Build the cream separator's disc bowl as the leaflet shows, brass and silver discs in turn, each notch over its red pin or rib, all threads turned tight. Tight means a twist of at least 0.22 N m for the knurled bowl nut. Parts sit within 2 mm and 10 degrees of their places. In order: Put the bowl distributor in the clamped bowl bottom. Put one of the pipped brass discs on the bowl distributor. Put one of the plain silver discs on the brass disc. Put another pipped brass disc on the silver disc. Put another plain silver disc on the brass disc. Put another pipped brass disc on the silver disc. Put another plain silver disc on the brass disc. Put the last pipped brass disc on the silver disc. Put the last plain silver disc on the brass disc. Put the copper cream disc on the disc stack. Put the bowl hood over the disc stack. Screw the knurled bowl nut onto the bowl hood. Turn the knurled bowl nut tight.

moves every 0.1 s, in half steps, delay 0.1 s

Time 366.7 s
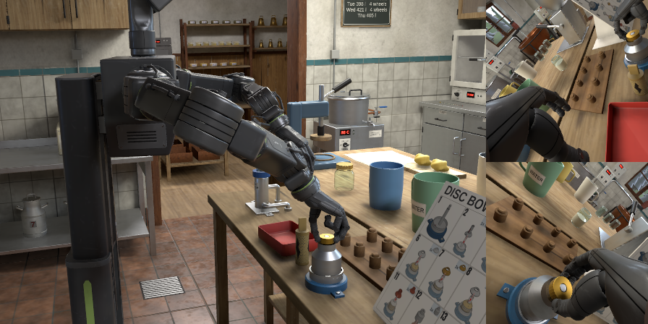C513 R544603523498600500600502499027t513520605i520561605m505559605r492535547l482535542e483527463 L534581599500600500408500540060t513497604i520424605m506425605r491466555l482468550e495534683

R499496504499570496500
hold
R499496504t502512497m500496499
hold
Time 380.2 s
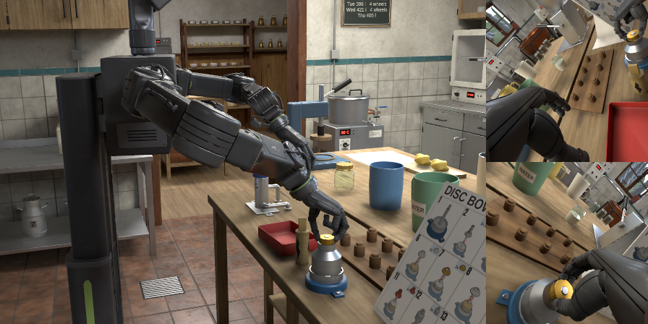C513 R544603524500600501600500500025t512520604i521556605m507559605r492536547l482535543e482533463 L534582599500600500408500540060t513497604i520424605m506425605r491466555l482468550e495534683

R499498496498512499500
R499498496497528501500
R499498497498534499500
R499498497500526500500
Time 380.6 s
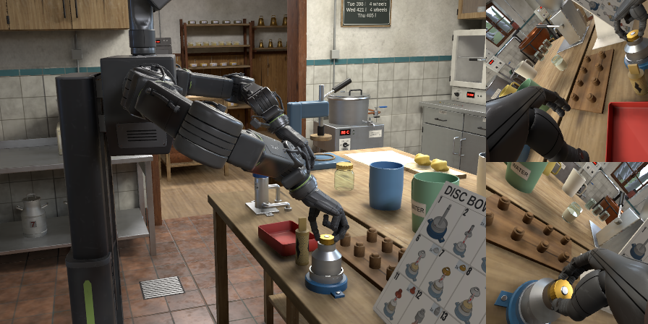C513 R544603524500600500600500492025t512520604i521556605m507559605r492536547l482535543e483533463 L534582599500600500408500540060t513497604i520424605m506425605r491466555l482468550e495534683

hold
R497498495
hold
hold
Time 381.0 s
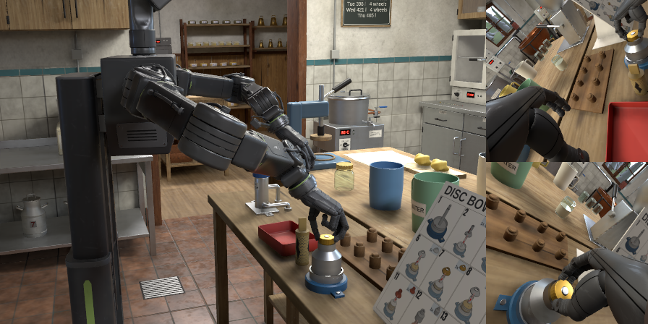C513 R544603524500600501599500485025t512520604i521556605m507559605r492536547l482535543e485534464 L534582599500600500408500540060t513497604i520424605m506425605r491466555l482468550e495534683

Rt507519495i498492498m498489497
Rt499500500i500499500m500499500
Rt500499500i500501500m500501500
Rt500499500i500502500m500501500
Rt501499500i499502500m500502500
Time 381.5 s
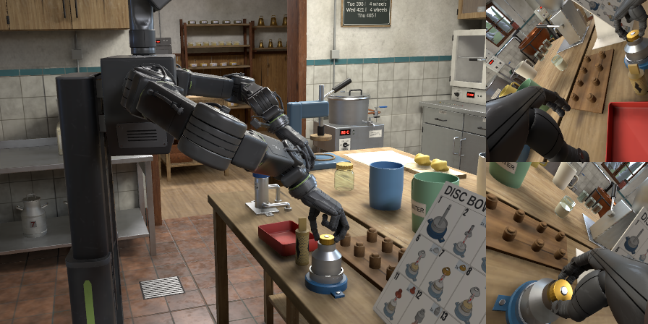C513 R544603524500600501599500484029t512518605i522558605m507561605r492536547l482535543e485534464 L534582599500600500408500540060t513497604i520424605m506425605r491466555l482468550e495534683

Rt500498500i499502500m500503500
Rt500492500i499508500m500508500r500500502l500499502
Ri499510500m499507500r500499503
Rt501495500i498508500m499503500r500498504l501498505
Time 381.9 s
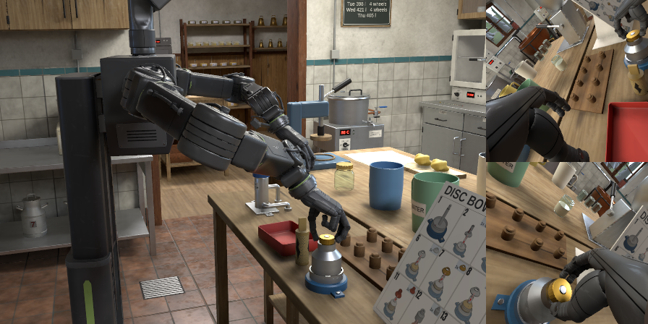C513 R544603523500600500599500483039t512514605i521563605m507566606r492535548l482535544e485534464 L534582599500600500408500540060t513497604i520424605m506425605r491466555l482468550e495534683

Ri499503500r500499505l500499503
Ri499499500l500500503
Rr500500503l500500502
R497494501
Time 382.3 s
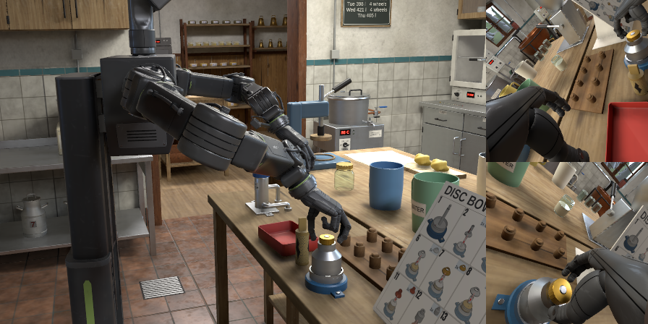C513 R544603523500600500599500483045t513510605i520568605m506568606r492534553l482533548e485534464 L534582599500600500408500540060t513497604i520424605m506425605r491466555l482468550e495534683

R497484501t500501500r500500502
R497468501l500500501
R497448501r500500501e497476495
R501428492
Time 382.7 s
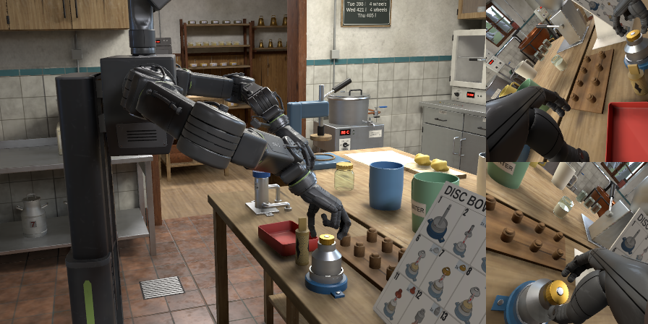C513 R544600523500600500599500483044t513511605i520567605m506567606r492534555l482533549e484533464 L534582599500600500408500540060t513497604i520424605m506425605r491466555l482468550e495534683

R506410477
R513404456499500502500
R518410434
R521424425
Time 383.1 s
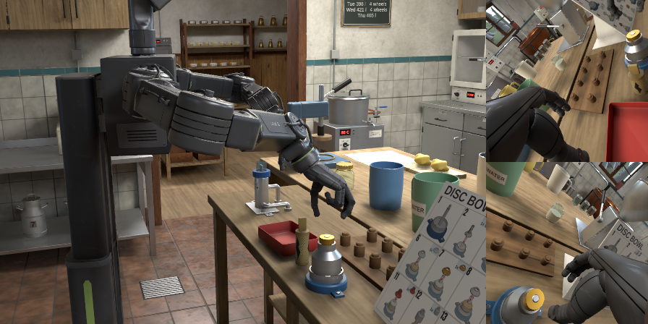C513 R545585519500600500599500483044t513511605i520567605m506567606r492534555l482533550e480528461 L534582599500600500408500540060t513497604i520424605m506425605r491466555l482468550e495534683

R520438429
R516456446
hold
hold
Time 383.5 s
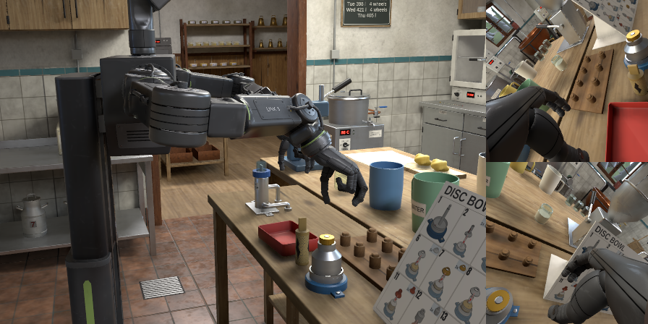C513 R549576508499600500599501483044t513511605i520567605m506567606r492534555l482533550e472524458 L534582599500600500408500540060t513497604i520424605m506425605r491466555l482468550e495534683

hold
R497498501
hold
hold
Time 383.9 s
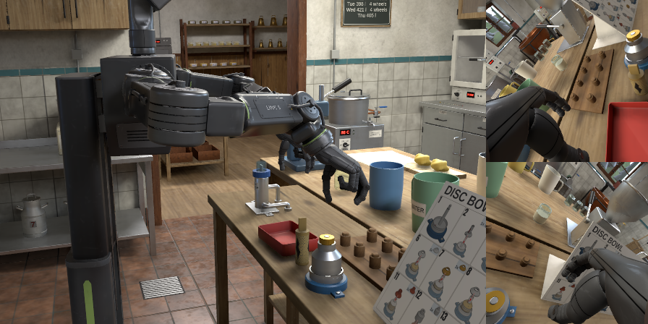C513 R549575507499600500599501483044t513511605i520567605m506567606r492534555l482533550e472524457 L534582599500600500408500540060t513497604i520424605m506425605r491466555l482468550e495534683

hold
R497498501
hold
hold
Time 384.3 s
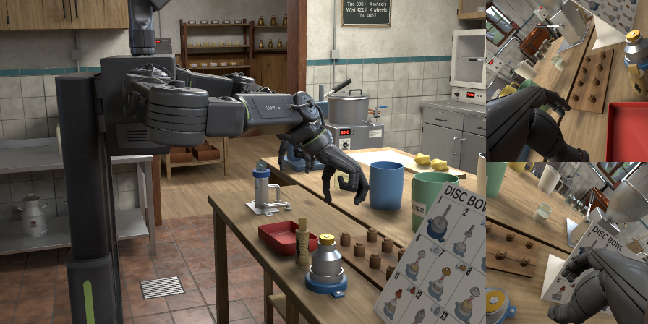C513 R549575507499600500599501483044t513511605i520567605m506567606r492534555l482533550e472524457 L534582599500600500408500540060t513497604i520424605m506425605r491466555l482468550e495534683

done
